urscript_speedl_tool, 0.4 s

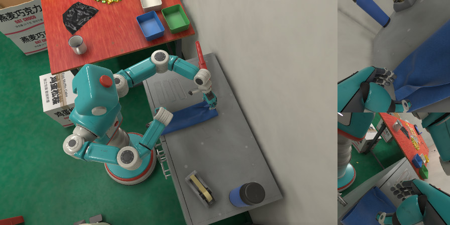R -87 1027 405, 5 99 -13, -30 14 94, 40, tips 10 6 82, 14 56 83, 3 56 83, -8 56 80, -17 54 73. L 138 1069 491, -4 100 5, -59 -6 80, 40, tips 10 -6 82, 14 -56 83, 3 -56 83, -8 -56 80, -18 -58 72. Camera 1908, -4 92 39, 100 5 0

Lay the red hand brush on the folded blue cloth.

speedl(in_tool([0.014, -0.102, -0.050, -0.09, 0.02, 0.12]), a=5) # right
rq_move(91) # right
set_thumb([0.000, 0.000, 0.000]) # right
set_index([0.000, 0.000, 0.000]) # right
set_middle([0.000, 0.000, 0.000]) # right
set_ring([0.000, 0.000, 0.000]) # right
set_little([0.000, 0.000, 0.000]) # right
speedl(in_tool([-0.012, 0.037, 0.037, -0.14, 0.01, 0.02]), a=5) # left
rq_move(93) # left
set_thumb([0.000, 0.000, 0.000]) # left
set_index([0.000, 0.000, 0.000]) # left
set_middle([0.000, 0.000, 0.000]) # left
set_ring([0.000, 0.000, 0.000]) # left
set_little([0.000, 0.000, 0.000]) # left
